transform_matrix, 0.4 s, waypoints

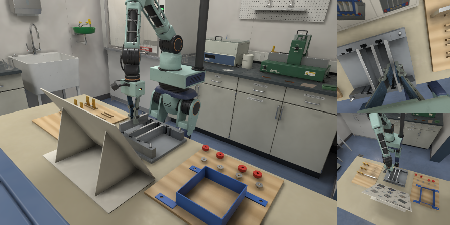R 472 157 77, 0 2 -100, 0 -100 -2, 9. Base. Camera 1093 862 521, -71 -58 -40, -64 77 3
matrix: 1.000 -0.003 0.004 0.472 -0.003 -1.000 0.017 0.157 0.004 -0.017 -1.000 0.077; gripper: 0.009
base: 0.000 0.000 0.000

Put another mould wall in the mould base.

matrix: 1.000 -0.003 0.005 0.472 -0.003 -1.000 0.017 0.157 0.005 -0.017 -1.000 0.069; gripper: 0.000
